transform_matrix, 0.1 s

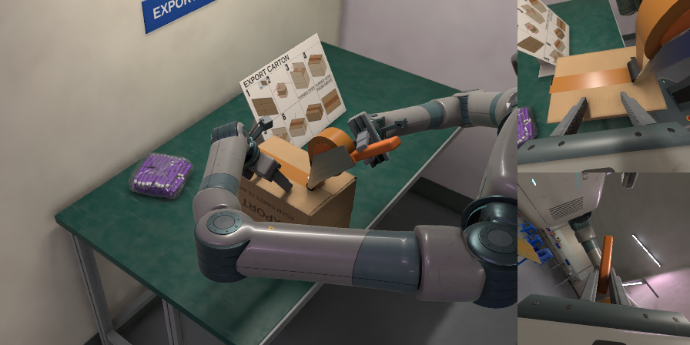R 388 -62 394, -23 89 39, 66 -15 74, 22. L 610 -49 235, -12 -57 -81, -98 20 0, 80. Base. Camera 99 956 1204, 37 -67 -64, -88 -48 0
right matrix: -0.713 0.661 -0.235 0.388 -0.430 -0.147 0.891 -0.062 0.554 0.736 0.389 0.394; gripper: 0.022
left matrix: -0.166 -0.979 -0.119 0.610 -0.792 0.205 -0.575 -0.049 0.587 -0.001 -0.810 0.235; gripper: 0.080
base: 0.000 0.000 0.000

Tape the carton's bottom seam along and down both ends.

right matrix: -0.724 0.642 -0.253 0.338 -0.428 -0.131 0.894 -0.052 0.540 0.756 0.370 0.383; gripper: 0.000
left matrix: -0.172 -0.978 -0.116 0.611 -0.799 0.207 -0.564 -0.048 0.576 -0.005 -0.817 0.228
